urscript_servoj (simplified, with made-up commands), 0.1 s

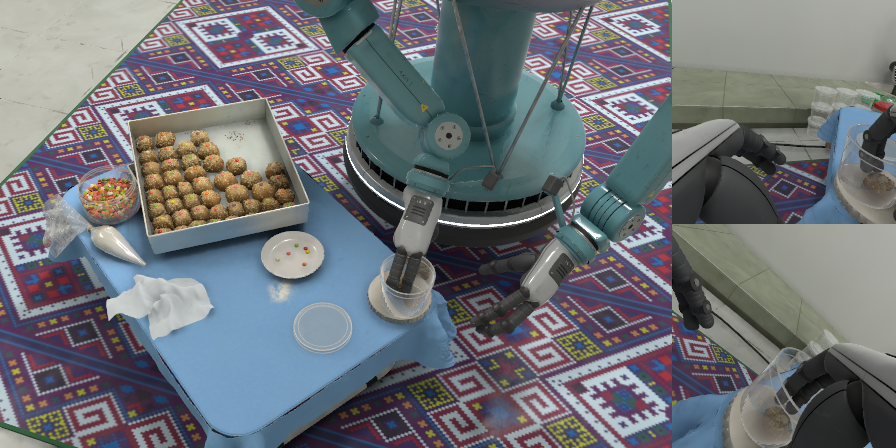R joints 33 1 -77 53 -45 -60 113, 419 -26 37, 13 -2 -99, 98 -17 14, 46, tips 15 16 124, 21 77 125, 4 78 125. L joints 31 18 -64 41 25 30 63, 420 88 38, 4 -76 -65, -100 -4 -1, 92, tips 15 7 124, 21 -100 125, 4 -100 125. Torso joints 24. Camera 1102 39 851, -67 -18 -72, -28 96 2
right: servoj([0.5833, 0.0151, -1.3510, 0.9266, -0.7861, -1.0511, 1.9699])
right: rq_move(133)
right: set_thumb([0.015, 0.016, 0.124])
right: set_index([0.021, 0.077, 0.125])
right: set_middle([0.004, 0.078, 0.125])
left: servoj([0.5488, 0.3118, -1.1186, 0.7155, 0.4353, 0.5165, 1.0918])
left: rq_move(11)
left: set_thumb([0.015, 0.007, 0.124])
left: set_index([0.021, -0.100, 0.125])
left: set_middle([0.004, -0.100, 0.125])
set_torso([0.024])

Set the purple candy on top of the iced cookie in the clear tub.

right: servoj([0.5850, 0.0096, -1.3489, 0.9132, -0.7854, -1.0500, 1.9727])
